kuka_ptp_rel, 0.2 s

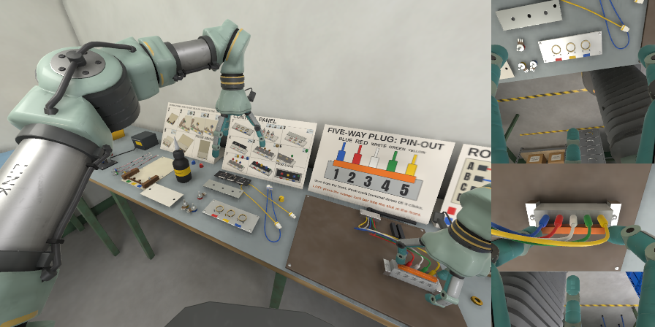R joints 110 80 -109 125 -122 108 -30, 352 -402 66, 0 0 -100, -78 -63 0, 77, tips 0 -46 146, 41 24 146, -40 23 146. L joints 122 9 -108 54 -101 124 -91, 577 81 295, 0 0 -100, 0 -100 0, 142, tips 0 82 147, 71 -41 147, -71 -41 147. Torso joints 269. Base. Camera 114 6 517, 84 8 -54, 9 -100 0

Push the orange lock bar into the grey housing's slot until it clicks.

R: GRIP(59.3)
R: SET_thumb({thumb_x 0.0, thumb_y 3.9, thumb_z 1.4})
R: SET_index({index_x -7.4, index_y -4.2, index_z 1.4})
R: SET_middle({middle_x 6.4, middle_y -3.1, middle_z 2.2})
